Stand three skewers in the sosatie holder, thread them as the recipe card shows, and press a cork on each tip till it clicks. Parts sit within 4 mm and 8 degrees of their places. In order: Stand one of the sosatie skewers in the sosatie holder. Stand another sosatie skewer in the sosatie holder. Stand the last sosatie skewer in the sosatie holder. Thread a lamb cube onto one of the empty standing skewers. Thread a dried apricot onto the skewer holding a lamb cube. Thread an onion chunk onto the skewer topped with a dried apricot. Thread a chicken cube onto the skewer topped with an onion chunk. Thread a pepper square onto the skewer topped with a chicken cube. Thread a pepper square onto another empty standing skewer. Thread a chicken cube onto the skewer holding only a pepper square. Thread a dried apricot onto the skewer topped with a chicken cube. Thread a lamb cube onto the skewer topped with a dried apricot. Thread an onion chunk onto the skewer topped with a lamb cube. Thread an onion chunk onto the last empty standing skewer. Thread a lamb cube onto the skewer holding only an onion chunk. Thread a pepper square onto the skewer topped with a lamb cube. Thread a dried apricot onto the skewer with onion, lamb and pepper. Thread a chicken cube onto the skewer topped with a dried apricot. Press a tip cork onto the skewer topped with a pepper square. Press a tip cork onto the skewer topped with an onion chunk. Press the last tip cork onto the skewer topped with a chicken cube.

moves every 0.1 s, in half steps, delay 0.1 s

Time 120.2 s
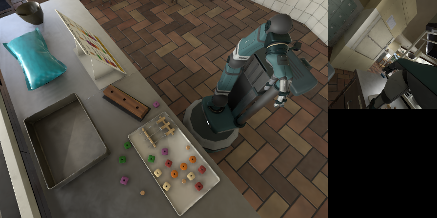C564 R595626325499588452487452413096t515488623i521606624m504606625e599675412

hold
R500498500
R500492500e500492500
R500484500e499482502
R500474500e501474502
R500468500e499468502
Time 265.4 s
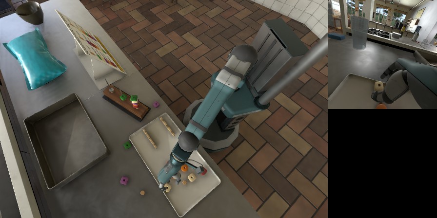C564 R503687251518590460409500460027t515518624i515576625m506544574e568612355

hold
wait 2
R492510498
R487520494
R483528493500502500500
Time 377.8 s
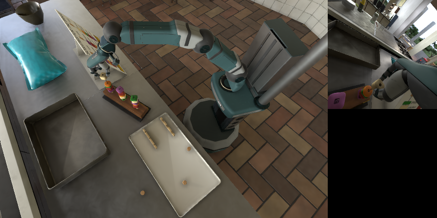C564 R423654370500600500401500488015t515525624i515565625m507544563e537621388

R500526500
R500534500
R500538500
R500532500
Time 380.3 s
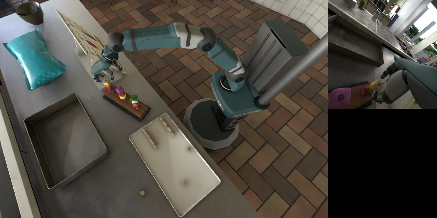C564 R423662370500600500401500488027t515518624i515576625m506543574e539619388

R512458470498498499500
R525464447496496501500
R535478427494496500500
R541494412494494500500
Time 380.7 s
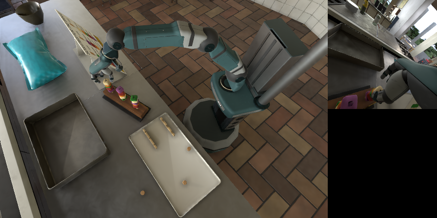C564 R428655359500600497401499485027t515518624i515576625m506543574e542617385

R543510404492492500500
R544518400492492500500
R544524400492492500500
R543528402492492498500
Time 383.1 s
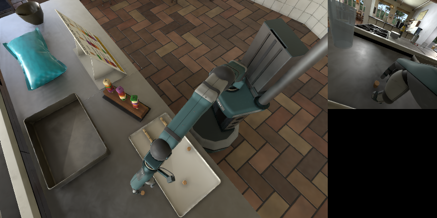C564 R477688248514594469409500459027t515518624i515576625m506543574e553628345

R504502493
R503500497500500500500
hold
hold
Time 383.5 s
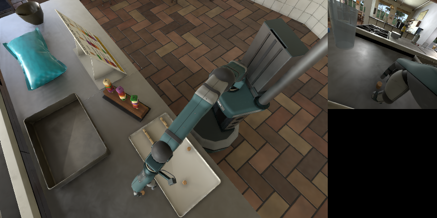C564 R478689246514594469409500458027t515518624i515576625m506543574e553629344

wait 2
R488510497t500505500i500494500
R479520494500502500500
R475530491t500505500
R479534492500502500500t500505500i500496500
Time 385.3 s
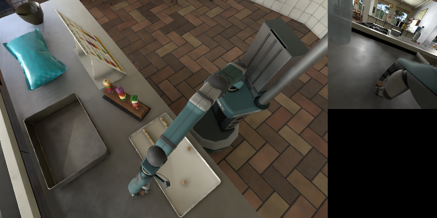C564 R473698245514594469409500460008t515531624i516563625m506543575e549637341

Rt500504500i500496500
Rt500499500i499500500
Rt500503499i500497499m500500499
Rt500507498i501493498m500500497
Rt501509497i502492497
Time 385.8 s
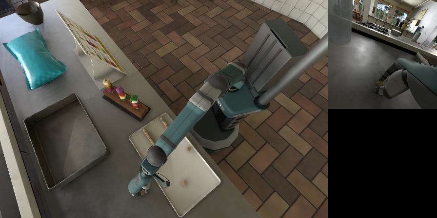C564 R473698245514594469409500460007t515531624i515562625m506544574e549637341

Rt501510497i502491497m500500497
Rm500500497
Rm500500497
R500496500m500500497
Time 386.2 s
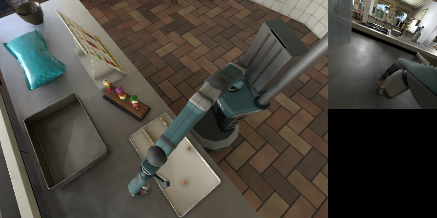C564 R473698245514594469409500460004t515533624i516561625m506544570e549637341

R499484502i501491498m500500497
R500470506m500500497
R499456520500502500500m500500497
R496450538500504500500
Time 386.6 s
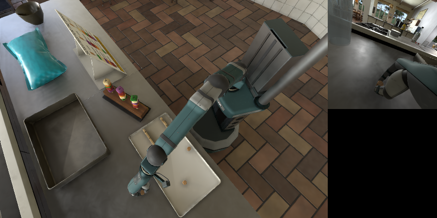C564 R473694245514594469408500460004t515533624i516561625m506544567e549634343

R493450564500508500500m500500497
R491456585500510500500
R488458598500512500500
R489458603502512499500m500501499
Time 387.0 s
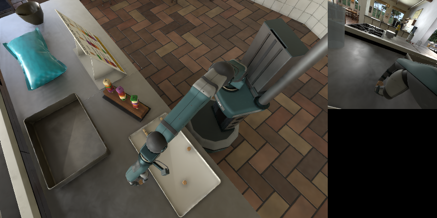C564 R471685257512594467407499464004t515533624i516561625m506544564e552624350

R489456603502514499500
R486456604502514499500
R486456604502514501500
R486456604500514500500
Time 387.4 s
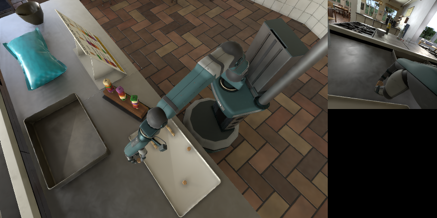C564 R468675281508594467403500475005t515533624i516561625m507545563e560610366

R488456605501516498500
R486458604502516499500
R486458604502516499500
R486458604502516501500
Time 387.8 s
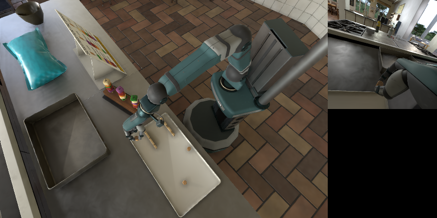C564 R466667300505594466401500485005t515533624i516561625m507545563e565605374

R487460606500518500500
R485462608500518500500
R485464608502518499500
R486468606502518499500
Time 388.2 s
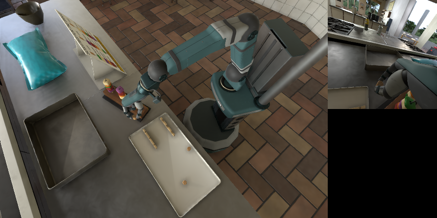C564 R463657324500594465400499499005t515533624i516561625m507545563e573600384

R489474594500518500500
R490484580500514500500
R492492558502510501500
R491496539502506499500
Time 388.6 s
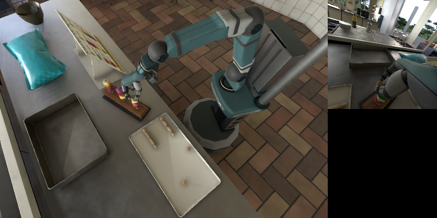C564 R461653342496594466401500511005t515533624i516561625m507545563e576599389

R496498522
R497500510500502500500
R499500504
hold
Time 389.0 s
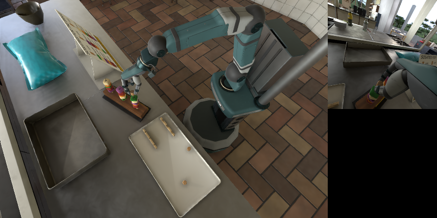C564 R461652346496594466401500513005t515533624i516561625m507545563e577598389

Rt502509498
hold
hold
R498506499
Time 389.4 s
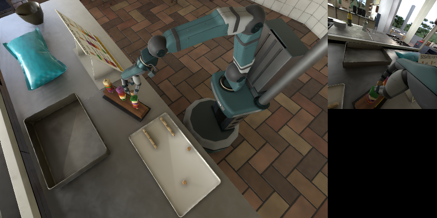C564 R461652346496594466401500513005t516533624i516561625m507545563e576598389

R499514498
R501516498
R500516500
R500516500
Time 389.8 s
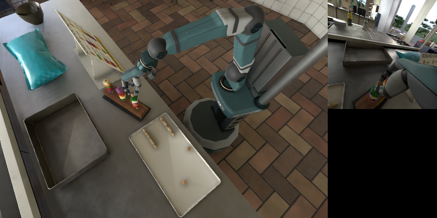C564 R460655345496594466401500513005t516533624i516561625m507545563e576599389

R500516500
R500514500
R500512500
R500508500
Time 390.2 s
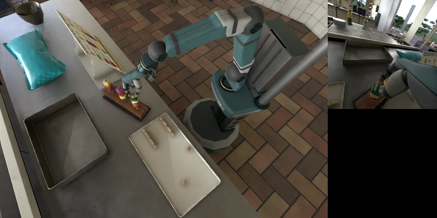C564 R460658345496594466401500513005t516533624i516561625m507545563e576599389

hold
R500498500
R499492502t501509498i501490497
R499488502
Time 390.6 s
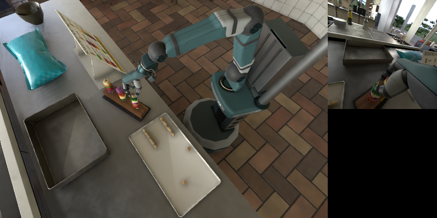C564 R460658345496594466401500513004t516534624i516560625m507545563e576599389

R500488500
hold
hold
R500498500
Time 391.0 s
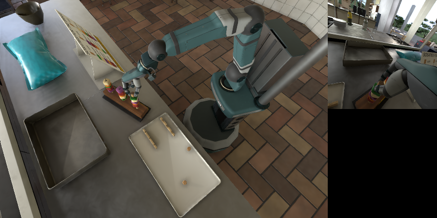C564 R460657346496594466401500513004t516534624i516560625m507545563e576599389

hold
hold
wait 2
R500504500
R500506500
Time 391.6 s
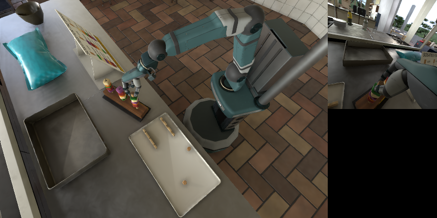C564 R460657345496594466401500513004t516534624i516560625m507545563e576599389

R500508500
R500506500
hold
hold
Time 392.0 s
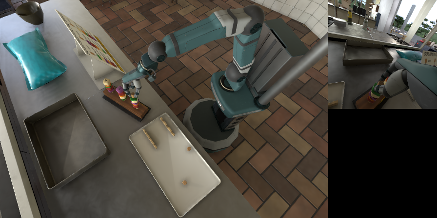C564 R460658345496594466401500513004t516534624i516560625m507545563e576599389

hold
Rt500505499i500495499
Rt500501500i500499500
Rt500498500i500502500
Rt500496500i500504500
Rt500492499i500507499m500500502
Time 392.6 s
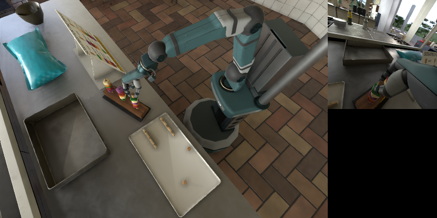C564 R460658345496594466401500513006t516532625i516562626m507545563e576599389

Rm500497504
Rt499495500i499504500m500500505
Rm500500506
Rt499500500m500500506
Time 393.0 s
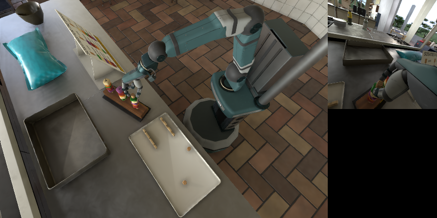C564 R460658345496594466401500513015t516526624i516568625m507543566e576599389

Rm500500506
R501494502i500499500m500499503
R501480502m500500502
R507472496500498500500
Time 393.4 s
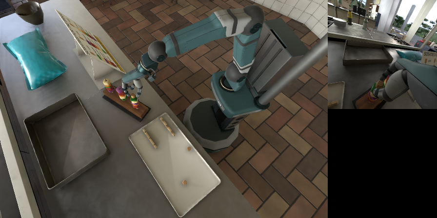C564 R460658346496594466401500513016t515526624i515569626m507543573e576599389

R519476482500496500500
R530490465500492500500
R537508450500488500500
R542522437500484500500
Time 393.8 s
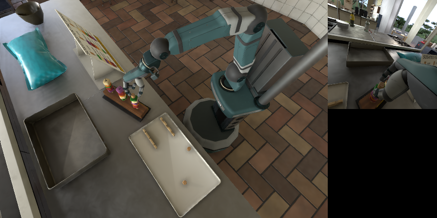C564 R464653342496594466400500510015t515526624i515568626m507543574e578598389

R549530426500482500500
R558534418501480498500
R559534413500480500500
R559534413498480499500
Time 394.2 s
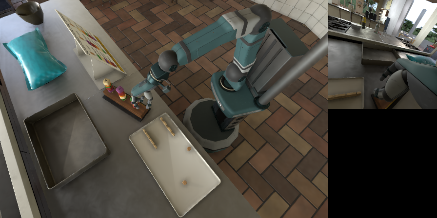C564 R476660326502594466400500495015t515526624i515568626m507543574e582598387

R561534413498480499500
R562534411500478500500
R562534411500478500500
R562534411500480500500
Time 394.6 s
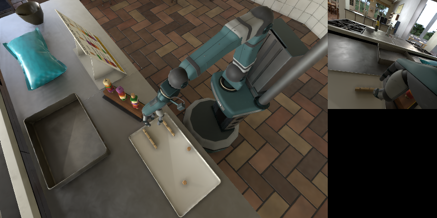C564 R488667308506594467402500480015t515526624i515568626m507543574e582598384

R562534411498480499500
R562534411500480500500
R562534411501480498500
R562534411500480500500
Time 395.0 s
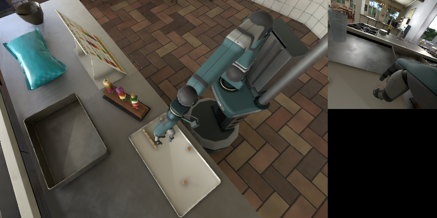C564 R499674292511594468406500467015t515526624i515568626m507543574e581599380

R562534411498480499500
R562534411498482499500
R561534413498482499500
R557532420500482500500
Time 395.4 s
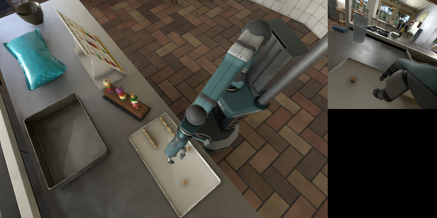C564 R511681275516594470411500454015t515526624i515568626m507543574e578601371

R550526431500486500500
R539520448498490499500
R528512466498494499500
R516506479498496499500
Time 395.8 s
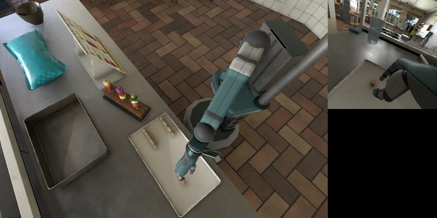C564 R522687260519594472417500444015t515526624i515568626m507543574e577605362

R509504490
R503502497
hold
hold
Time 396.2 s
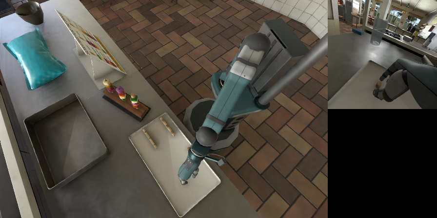C564 R523688258520594472418500443015t515526624i515568626m507543574e577605362

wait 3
R491508494
R482518489
R477530485500502500500
R480534488
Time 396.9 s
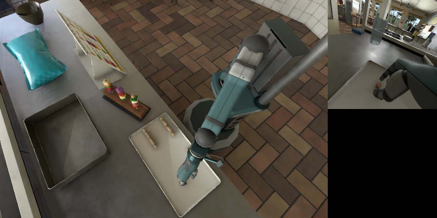C564 R522690256519594472417500444015t515526624i515568626m507543574e576607360

R488532492
R494524498
R499514502
hold
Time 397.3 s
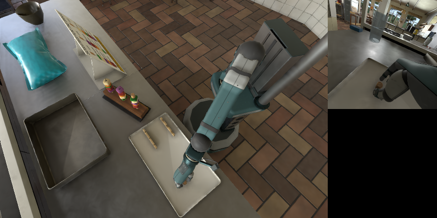C564 R519696255519594472417500444015t515526624i515568626m507543574e573609356

hold
hold
Rt500504500i500495500
hold
Rt500504500i500494500
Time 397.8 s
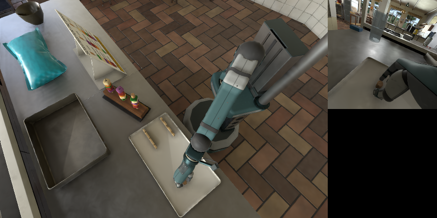C564 R519697255519594472417500444011t515528624i515565626m507543574e573609356

Rt500504500i501494500
Ri501494500
Rt500503500i501494500
Ri500496499
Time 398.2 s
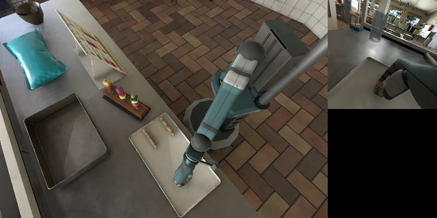C564 R519697255519594472417500444007t515530624i516560626m507543574e573609356

Rt501506498i501493497m500500498
Rt501510497i501490496m500500497
Rm500500497
Rt501511497i502490497m500500497
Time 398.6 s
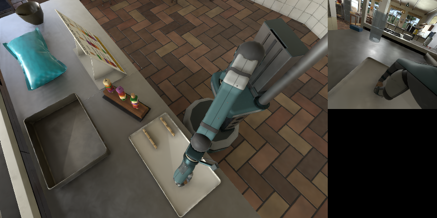C564 R519697255519594472417500444005t515531624i516559625m507543572e573609356

Rm500500497
Rm500500497
hold
R500492500m500500497
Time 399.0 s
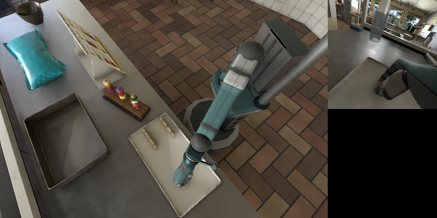C564 R519697255519594472417500444005t515531624i516559625m507543568e573609356

R498476501t501509498i501492497m500500497
R491462510500502500500t501505499i500495499m500500497
R483454524500504500500t501504499i500496499m500501498
R467452545500510500500m500501500
